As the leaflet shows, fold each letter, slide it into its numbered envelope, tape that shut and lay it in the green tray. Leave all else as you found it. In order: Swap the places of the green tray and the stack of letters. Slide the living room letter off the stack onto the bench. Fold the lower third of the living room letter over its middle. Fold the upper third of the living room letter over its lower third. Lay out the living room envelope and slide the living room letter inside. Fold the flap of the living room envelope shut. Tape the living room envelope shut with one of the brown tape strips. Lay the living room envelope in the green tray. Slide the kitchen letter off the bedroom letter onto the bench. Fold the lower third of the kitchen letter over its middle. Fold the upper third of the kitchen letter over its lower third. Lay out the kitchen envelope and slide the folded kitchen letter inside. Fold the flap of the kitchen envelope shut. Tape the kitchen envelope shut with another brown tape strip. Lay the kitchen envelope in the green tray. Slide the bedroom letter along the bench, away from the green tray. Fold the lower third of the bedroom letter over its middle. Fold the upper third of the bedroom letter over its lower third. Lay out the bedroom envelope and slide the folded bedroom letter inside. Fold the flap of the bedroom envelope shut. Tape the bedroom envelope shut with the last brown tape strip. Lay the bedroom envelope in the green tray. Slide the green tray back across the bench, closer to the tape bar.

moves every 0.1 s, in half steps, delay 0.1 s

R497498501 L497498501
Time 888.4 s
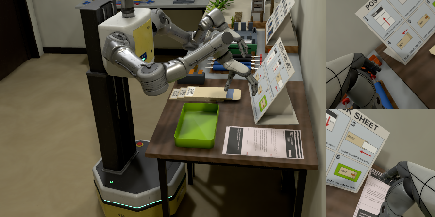C529 R567701635500600500593500462103t509490633i525612635m507613635r489613631e476660589 L580716771500600500407500538104t509510633i525388635m507387635r489387631e525720843

R497494501 L497494501
R497482501e502486501 L498482499e501484498
R498468499e502470501 L498466499e501468498
R497452501e502456501 L497452501e504456498
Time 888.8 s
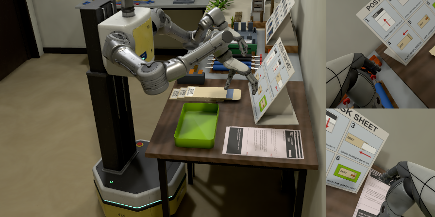C529 R567699635500600500593500462103t509490633i525612635m507613635r489613631e476659589 L580714771500600500407500538104t509510633i525388635m507387635r489387631e525719843

R497444501e503454502 L497444501e511452498
R497448501e503456502 L498446499e509454496
R498456499e502460501 L498454499e502456497
R498454499e502458501 L497456501e500456500
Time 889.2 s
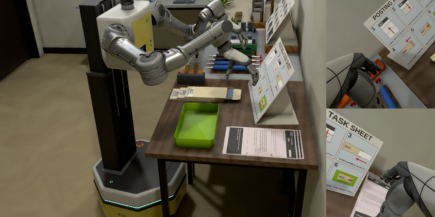C529 R567688635500600500593500462103t509490633i525612635m507613635r489613631e476649589 L580703771500600500407500538104t509510633i525388635m507387635r489387631e526709843

R497454501e502458501 L497456501e500456500
R497456501e502458501 L497456501e501458498
R497458501e502460501 L497456501e502458497
R498460499e502462501 L500460500e499460497
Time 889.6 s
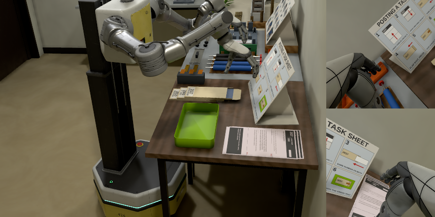C529 R567679635500600500593500462103t509490633i525612635m507613635r489613631e476640589 L580694771500600500407500538104t509510633i525388635m507387635r489387631e526700843

R497470501e502468501 L498470499e494466498
L497486501
L497496501
hold
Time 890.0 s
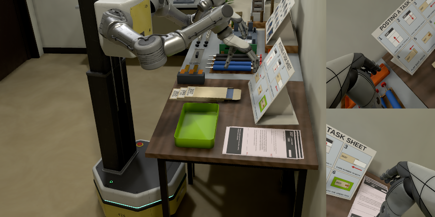C529 R567675635500600500593500462103t509490633i525612635m507613635r489613631e476633589 L580690771500600500407500538104t509510633i525388635m507387635r489387631e525693843

hold
R498496499
B500499500
B498492502
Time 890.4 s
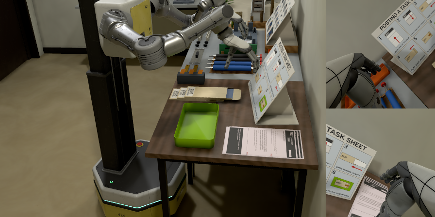C529 R567675635500600500593500462103t509490633i525612635m507613635r489613631e476633589 L580690771500600500407500538104t509510633i525388635m507387635r489387631e525693843

B495479505
B493464509
B491452512
B489444514
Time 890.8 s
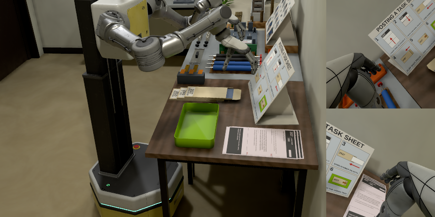C529 R563674629500600500593500464103t509490633i525612635m507613635r489613631e473633583 L574690766500600500407500536104t509510633i525388635m507387635r489387631e519693837

B488442514
B489445513
B490453511
B493465509
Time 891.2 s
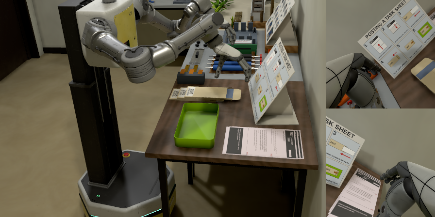C529 R554674613500600500595500468103t509490633i525612635m507613635r489613631e466633565 L559689750500600500405500532104t509510633i525388635m507387635r489387631e502693821

B496480505
B498489502
B496486503
B492473507
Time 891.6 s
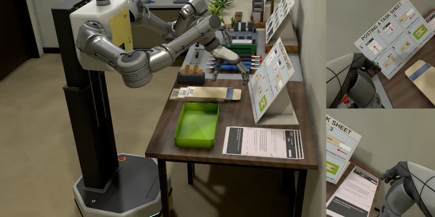C529 R551675609500600500595500469103t509490633i525612635m507613635r489613631e464633557 L555690745500600500405500531104t509510633i525388635m507387635r489387631e495693813

B489459510
B486448512
B485443513
B485442514
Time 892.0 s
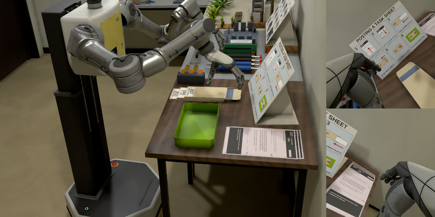C529 R543674597500600500596500472103t509490633i525612635m507613635r489613631e458633544 L543689734500600500404500528104t509510633i525388635m507387635r489387631e484693802

B486448512
B488457510
B492469507
B496483504
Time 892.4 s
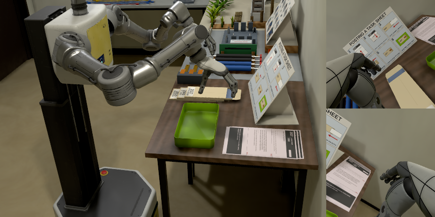C529 R536675584500600500597500475103t509490633i525612635m507613635r489613631e452633528 L531689721500600500403500525104t509510633i525388635m507387635r489387631e467693786

hold
hold
hold
hold
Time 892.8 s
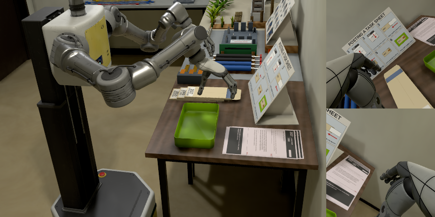C529 R535675583500600500597500475103t509490633i525612635m507613635r489613631e451633524 L529690719500600500403500525104t509510633i525388635m507387635r489387631e464693782

hold
hold
hold
hold
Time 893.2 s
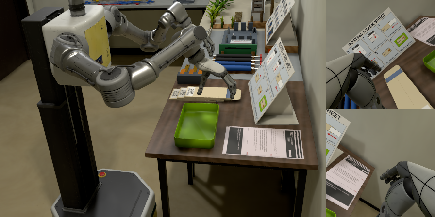C529 R534674582500600500597500475103t509490633i525612635m507613635r489613631e451633524 L529690719500600500403500525104t509510633i525388635m507387635r489387631e464693782

hold
R495500504504502500500
R491506514511504502500
R487512527520506506500e501510498
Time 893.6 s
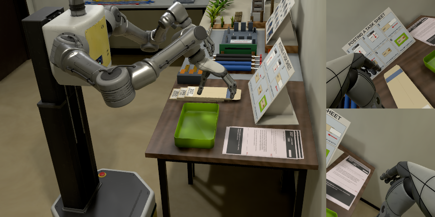C529 R534675583500600501597501475103t509490633i525612635m507613635r489613631e451633524 L529690719500600500403500525104t509510633i525388635m507387635r489387631e464693782

R483518541531508510500e502512501
R480520554544514513500e502518504
R474520567553520517500e502524504
R469514575560526524500e501532503
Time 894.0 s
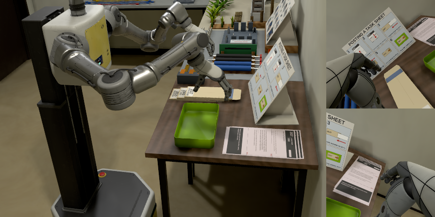C529 R531679594493596527594516469103t509490633i525612635m507613635r489613631e451636524 L529690719500600500403500525104t509510633i525388635m507387635r489387631e464693782

R467508581571532531500e497534501
R472496584580540539500e498536503
R475486584585548549500e496544502
R484470577588554559500e497548505
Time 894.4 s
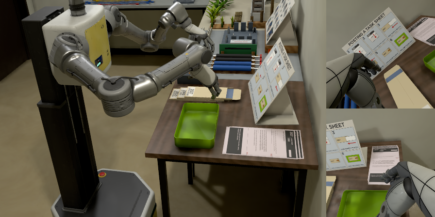C529 R525679613486567573576554465103t509490633i525612635m506613635r489613631e450642524 L529690719500600500403500525104t509510633i525388635m507387635r489387631e464693782

R498458567592560568500e493548503
R514444552595566577500e491548504
R533434533599570587500e491552506
R554426513602570593500e490548505
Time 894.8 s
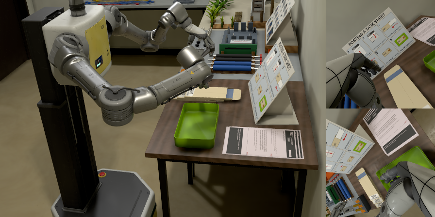C529 R526669626503513599533594487103t509490633i525612635m506613635r489613631e449651525 L529690719500600500403500525104t509510633i525388635m507387635r489387631e464693782

R573424490605570600500e491544506
R587430468608570606500e493540507
R594442449612568611500e495536508
R596460435612566614500e497530508
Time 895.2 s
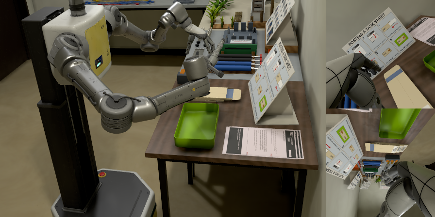C529 R545650623568467566471571565103t509490633i525612635m506613635r489613631e448658526 L529690719500600500403500525104t509510633i525388635m507387635r489387631e464693782

R589486426611562616500e501528510
R578516426610558617500
R562546433607554618500
R543574444606552617500
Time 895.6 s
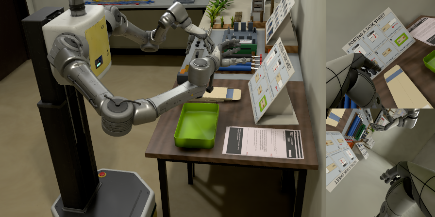C529 R565651606598512516487478597103t509490633i525612635m506613635r489613631e448662527 L529690719500600500403500525104t509510633i525388635m507387635r489387631e464693782

R521594459600552615500
R500606469590552612500e504518509
R478604479577550606500e502516508
R463596484563548595500e500512504
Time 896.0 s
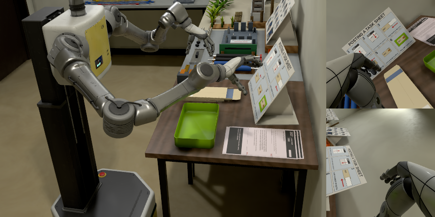C529 R568674598565574516556438555103t509490633i525612635m506613635r489613631e448664529 L529690719500600500403500525104t509510633i525388635m507387635r489387631e464693782

R454580483547546582500
R452564479534544569500
R454548475523540557500
R458538473515536547500
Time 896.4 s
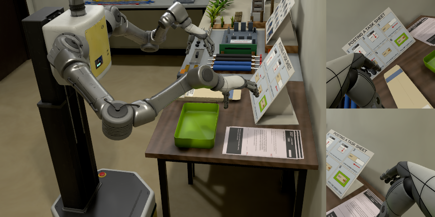C529 R557691595525592530595470513103t509490633i525612635m506613635r489613631e447666529 L529690719500600500403500525104t509510633i525388635m507387635r489387631e465693782

R462528474510530537500
R469520478505524529500e497504501
R476512482502518523500e501504503
R481508488500514514500e502498501
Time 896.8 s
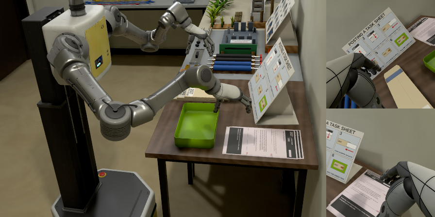C529 R550697591509594534600493493103t509490633i525612635m506613635r489613631e446666528 L529690719500600500403500525104t509510633i525388635m507387635r489387631e464693782

R488502492500508507500e503496499
hold
hold
hold
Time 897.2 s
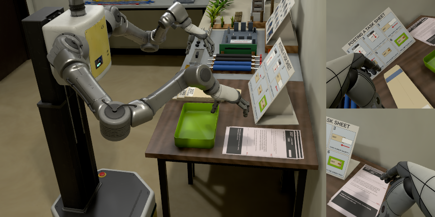C529 R548698589504594534599500486103t509490633i525612635m506613635r489613631e445666527 L529690719500600500403500525104t509510633i525388635m507387635r489387631e465693782

hold
hold
hold
R496498500
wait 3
Rt500499500i500502499
Rt499492497i500511495m500506497r500502499
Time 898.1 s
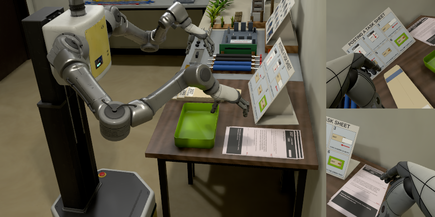C529 R547698589504594534599500486103t509490633i525612635m506613635r489613631e445666527 L529690719500600500403500525104t509510633i525388635m507387635r489387631e465693782

Rt498482491i500518490m500512492r500510495
Rt497476486i500523483m500520485r500519487
Rt498479485i500519484m500519484r500527480
Ri500510489m500518485r500518485
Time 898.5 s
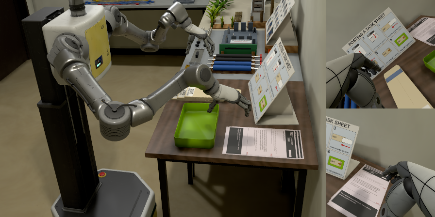C529 R547698589504594534599500486103t507477628i525626628m507621630r489619628e445666527 L529690719500600500403500525104t509510633i525388635m507387635r489387631e465693782

Ri500506493r500508492
Rr500503495
Rt500499499
L499504487t500497501i500503501m500503500r500504500e506490502
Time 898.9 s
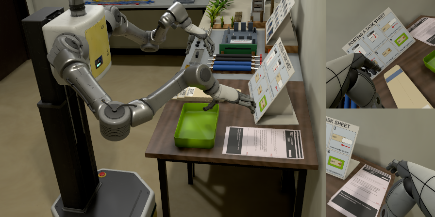C529 R547698589504594534599500486103t506461615i525641613m507642613r489641611e445666527 L529690719500600500403500525104t509510633i525388635m507387635r489387631e465693782

L502516463t501493501i500507501m500507500r500507500e517482504
R497498498 L505530439500498500500t502490500i500510500m500510500r500510500e531496482
L508542420t502490500i500510500m500511500r500510500
R498498499 L509546408498496499500t501491499i500509499m500511500r500510500
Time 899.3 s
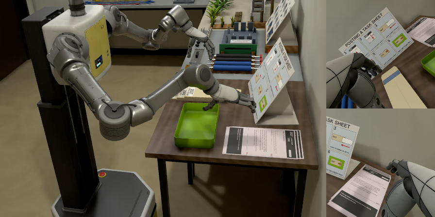C529 R547698589504594534599500486103t506461615i525642612m507643612r488643608e445666527 L530693712500600500403499524091t510503634i525396636m506394635r489394631e468692782

L507548403t501491500i500509500m500511500r500510500
L505546403t502490500i500510500m500511500r500511500
L502546404501498498500t502490500i500510500m500511500r500511500
L495546404t502489500i500511500m500511500r500511500
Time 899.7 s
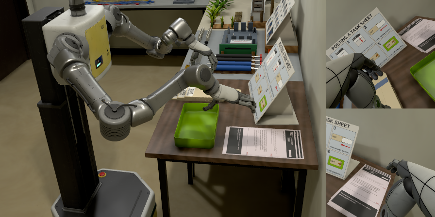C529 R547698589504594534599500486103t506461615i525642612m507643612r488643608e445666527 L532702695500600500402500522070t512493634i525406635m506407635r489405631e475699767

L483544404498498499500t502490500i500511500m500511500r500511500
L467538406498498499500t502491500i500510500m500505500r500505500
L454532409t500497500i500505500m500505500r500505500
L441528413t500498500i500503500m500503500r500504500
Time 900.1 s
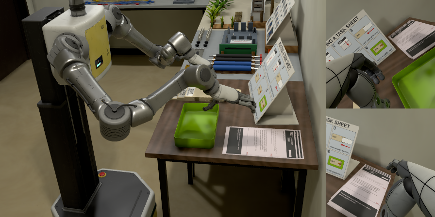C529 R547698589504594534599500486103t506461615i525642612m507643612r488643608e445666527 L529713673500600501402500520041t514478634i525421636m506421635r489420631e479706750

L433524419t500498500e494528432
L428522423t500499500i500502500e491524433
L427520425t500491499i500506499m500503499e487524430
L425520424t500499500i500500499m500501500e472532421
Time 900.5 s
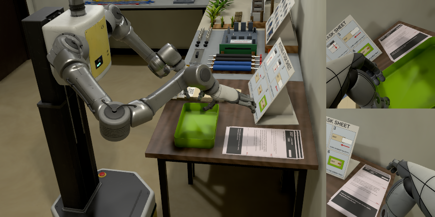C529 R547698589504594534599500486103t506461615i525642612m507643612r488643608e445666527 L518718657501600500402501520036t514476634i525424636m506424635r489424631e478712735

L424520426499500502500t500496500i500501500m500501500
L435526438t500503501i500497501m500499501
L458538462m500499500
L480538483
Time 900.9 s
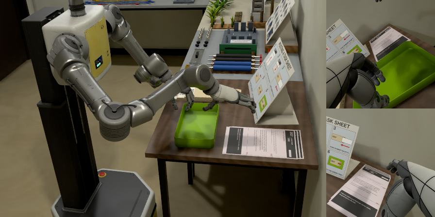C529 R547698588504594534599500486103t506461615i525642612m507643612r488643608e445666527 L501723640500600500402500520031t515472634i525426635m506425635r489424631e471718720

hold
L499504502
hold
hold
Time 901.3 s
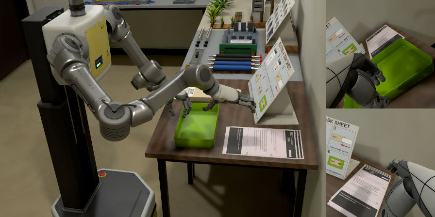C529 R547698589504594534599500486103t506461615i525642612m507643612r488643608e445666527 L499728637500600500402500520033t514474634i525425636m506424635r489424631e469720719

hold
L498498503
hold
L498498503
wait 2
L501512510
L503526514500498500500
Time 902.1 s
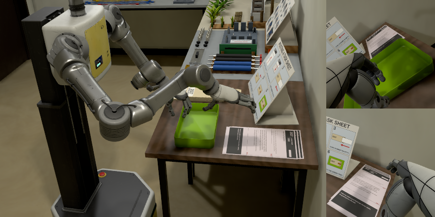C529 R547698588504594534599500486103t506461615i525642612m507643612r488643608e445666527 L499728638500600500402500520033t514474634i525425636m506424635r489424631e469720720

L501534513
L500532507
L499530502
L499532502e496500514
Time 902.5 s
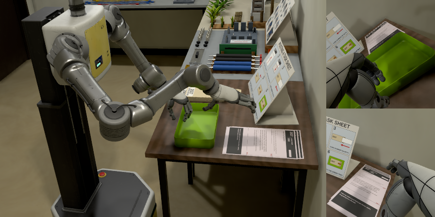C529 R547698589504594534599500486103t506461615i525642612m507643612r488643608e445666527 L499735639500600500402500519033t514474634i525425636m506424635r489424631e466721724

L499532502
L499530502
L499518502
hold
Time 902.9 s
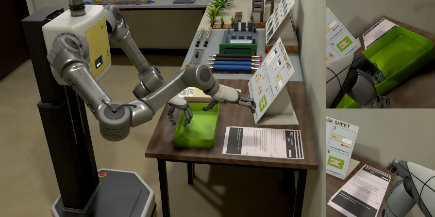C529 R547698589504594534599500486103t506461615i525642612m507643612r488643608e445666527 L499742639500600500402500519033t514474634i525425636m506424635r489424631e465722726

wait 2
Lt501496500i500505500m500503500r500504500
Lt501494500i500506500m500505500r500505500
Li500507500r500505500
Lt501495500i500507500m500505500r500505500
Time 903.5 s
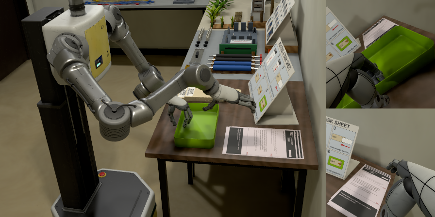C529 R547698589504594534599500486103t506461615i525642612m507643612r488643608e445666527 L499742639500600500402500519027t515471634i525429636m506427635r489427631e464722727

Lt501496500i500507500m500505500r500505500
Lt501496500i500507499m500505500r500505500
Lt501496500i500507499m500505500r500505500
Lt501496500i500506500m500505500r500505500
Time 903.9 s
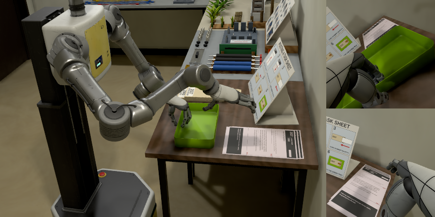C529 R547698589504594534599500486103t506461615i525642612m507643612r488643608e445666527 L499742639500600500402500519014t516466634i525437636m506433635r489433631e464722727

Lt501496500m500505500r500505500
Lt501496500i500502500m500505500r500505500
Lt501496500i500499499m500505500r500505500
Lt501496500m500505500r500505500
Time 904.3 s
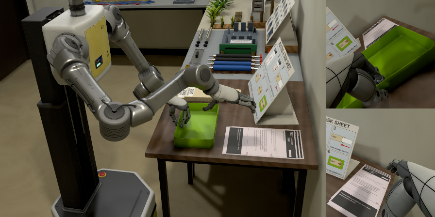C529 R547698589504594534599500486103t506461615i525642612m507643612r488643608e445666527 L499742639500600500402500519004t517461634i525442636m506439635r489440631e464722727

Lt500494498i499504499m500501499r500505500
Lt502480492i498513496m500504497r500504498
Lt504468484i496520492m499508495r500506497
Lt505464481i496521490m499509495r500507497
